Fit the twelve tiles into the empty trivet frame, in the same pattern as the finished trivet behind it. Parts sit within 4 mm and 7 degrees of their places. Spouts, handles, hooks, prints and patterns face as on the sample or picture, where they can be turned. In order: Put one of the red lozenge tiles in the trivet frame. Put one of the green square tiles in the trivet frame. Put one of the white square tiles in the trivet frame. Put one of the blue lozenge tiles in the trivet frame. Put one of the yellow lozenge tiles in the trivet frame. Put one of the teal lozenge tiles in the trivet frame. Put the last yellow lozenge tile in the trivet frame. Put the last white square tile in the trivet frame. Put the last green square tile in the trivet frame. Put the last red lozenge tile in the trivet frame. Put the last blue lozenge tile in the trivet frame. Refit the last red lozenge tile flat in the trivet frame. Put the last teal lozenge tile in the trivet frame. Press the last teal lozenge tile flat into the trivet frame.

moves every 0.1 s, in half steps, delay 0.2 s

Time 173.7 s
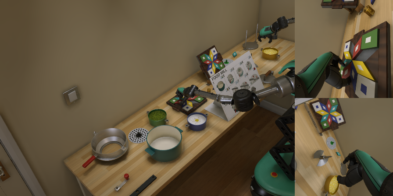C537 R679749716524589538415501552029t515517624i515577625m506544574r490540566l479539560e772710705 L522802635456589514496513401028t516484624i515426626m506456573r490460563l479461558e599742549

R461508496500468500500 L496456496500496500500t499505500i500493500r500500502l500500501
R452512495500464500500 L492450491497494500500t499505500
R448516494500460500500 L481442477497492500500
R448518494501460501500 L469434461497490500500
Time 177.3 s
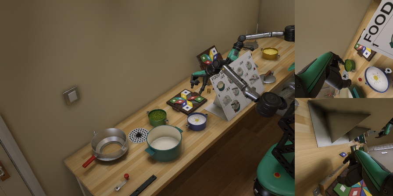C537 R613789700456589510477500403029t515517624i515577625m506544574r490540566l479539560e721736711 L544750589463589473558499419035t515488624i515419626m506456574r490460566l479461560e618725515

B500482571
B500483564
B500486553
B500490539
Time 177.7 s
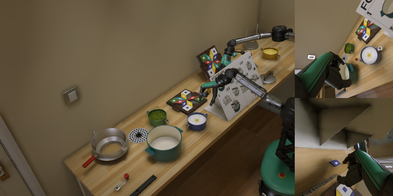C537 R598789682455589501497500400029t515517624i515577625m506544574r490540566l479539560e702736715 L553750559470589466574499432035t515488624i515419626m506456574r490460566l479461560e641725502

B500495523
hold
hold
hold
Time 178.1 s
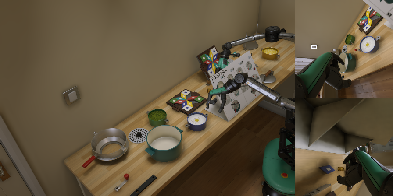C537 R592789672455589497507500400029t515517624i515577625m506544574r490540566l479539560e690736715 L560750546473589464580500440035t515488624i515419626m506456574r490460566l479461560e656725496

hold
hold
R500510503
R500524506
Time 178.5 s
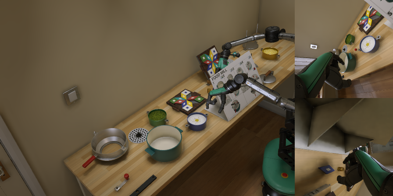C537 R592789672455589497507500400029t515517624i515577625m506544574r490540566l479539560e690736715 L560750546473589464580499440035t515488624i515419626m506456574r490460566l479461560e655725496

R500540506
R500550506
R501548504
R501540501
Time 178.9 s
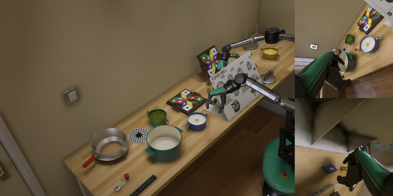C537 R592795673455589497507500400029t515517624i515577625m506544574r490540566l479539560e690738714 L560750546473589464580499440035t515488624i515419626m506456574r490460566l479461560e655725496

R501522499
hold
hold
hold
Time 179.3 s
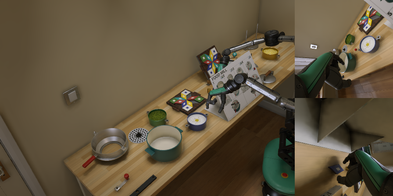C537 R592802673455589497507500400029t515517624i515577625m506544574r490540566l479539560e690742713 L560750546473589463580499440035t515488624i515419626m506456574r490460566l479461560e655725496

R499508501500500503500
R497516500500502503500
R497522500
R499518499t500502500i500498500
R500516500t500505500i500496500r500500499
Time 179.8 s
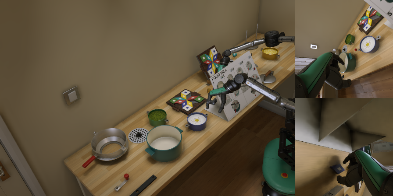C537 R592804673454589497506500400029t515517624i515577625m506544574r490540566l479539560e690743713 L560750546473589463580499440035t515488624i515419626m506456574r490460566l479461560e655725496

R500512500t500502500i500498500e497498497
Rt500505499i500495499
Rt500499500i500501500
Ri500501500
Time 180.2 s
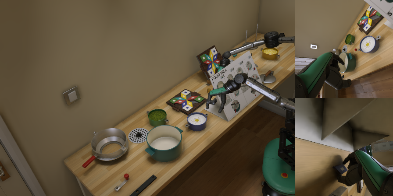C537 R592807673454589497506500400024t515520624i515574625m506543574r490540566l478539560e689745712 L560750546473589463580499440035t515488624i515419626m506456574r490460566l479461560e655725496

Rt500501500i500499500r500500501
Rt500504500i500495500
Rt500505500i500496500
Rt500504500i500496500
Rt499500500i500499500
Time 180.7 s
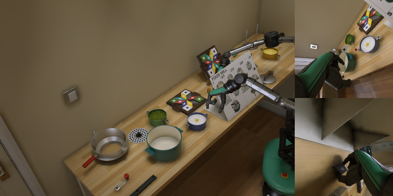C537 R592807673454589497506500400020t515523624i515571625m506543574r490540566l478539560e689744712 L560750546473589463580499440035t515488624i515419626m506456574r490460566l479461560e655725496

Rt500505499i500494499m500500499r500500499l500500499
Rt501511498i501489498m500500497r500500497l501500497
Rt502514497i502486497
Rm500500497r500500497l501501497
R501492499t501515496i501486496m500500497r500500497l501500498
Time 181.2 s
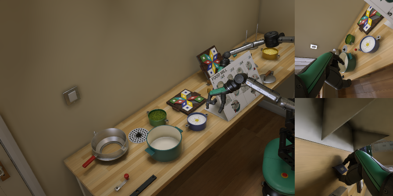C537 R592807673454589497506500400018t515524624i515569625m506543573r490540565l479539558e689744712 L560750546473589463580499440035t515488624i515419626m506456574r490460566l479461560e655725496

R501484499i501486496m500500497r500500497l500500498
R500472500t501514497m500500497r500500497l500500498
R501466501
R501456501m500500497r500501497l500501498
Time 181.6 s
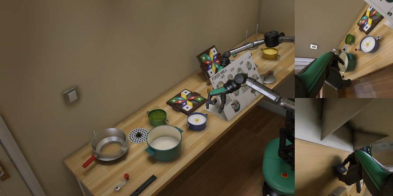C537 R592806673454589497506500400017t515525624i515569625m507544569r490540561l479540555e689744712 L560750546473589463580499440035t515488624i515419626m506456574r490460566l479461560e655725496

R501446501
R500428503m500500497r500501498l500501498
R504414507e505460514
R508402517m500501498r499501498e511452517
